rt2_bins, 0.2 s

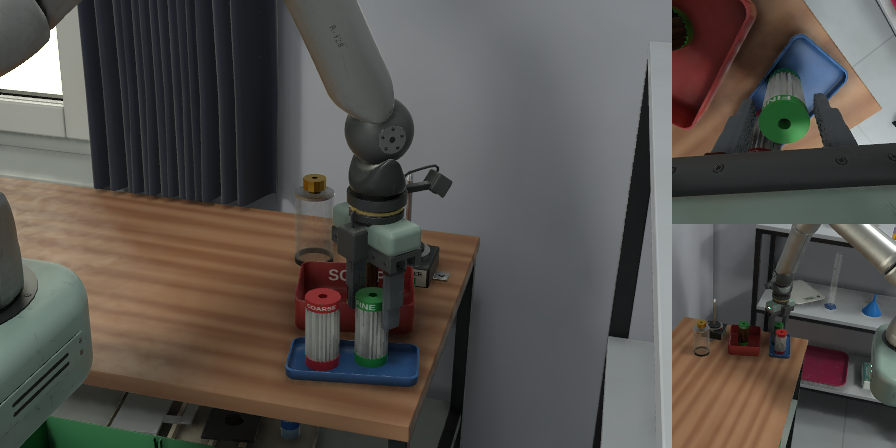R 487 -252 775, 1 0 -100, -60 -80 0, 54. Base. Camera -535 -497 1336, 88 25 -40, 28 -96 2

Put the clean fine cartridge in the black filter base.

0 128 128 128 128 128 128 222 128 128 128
